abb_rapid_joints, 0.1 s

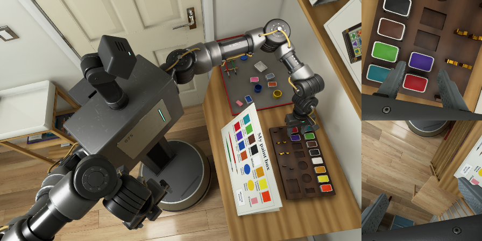R joints 143 26 -91 120 -83 53 -173, 354 -154 490, 0 0 -100, 0 100 0, 110. L joints 83 66 -103 90 -55 2 -106, 522 478 69, 21 -18 -96, -64 -77 0, 51. Torso joints 786. Base. Camera 533 -77 1178, -39 21 -90, 73 67 -16
T_ROB_R: MoveAbsJ [143.5,25.7,-90.8,119.9,-83.5,52.8,-172.9], vmax, fine, tool0;
T_ROB_R: g_MoveTo 110.0;
T_ROB_L: MoveAbsJ [82.8,66.0,-102.7,90.3,-55.0,1.6,-106.1], vmax, fine, tool0;
T_ROB_L: g_MoveTo 51.0;
Set_torso [786.4];
Set_base [0.0,0.0,0.0];

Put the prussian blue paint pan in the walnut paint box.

T_ROB_R: MoveAbsJ [143.5,25.6,-90.9,119.8,-83.5,52.8,-172.9], vmax, fine, tool0;
T_ROB_L: MoveAbsJ [82.9,70.0,-101.7,96.0,-57.3,-2.9,-95.9], vmax, fine, tool0;
T_ROB_L: g_MoveTo 54.0;
Set_base [0.2,0.0,0.0];
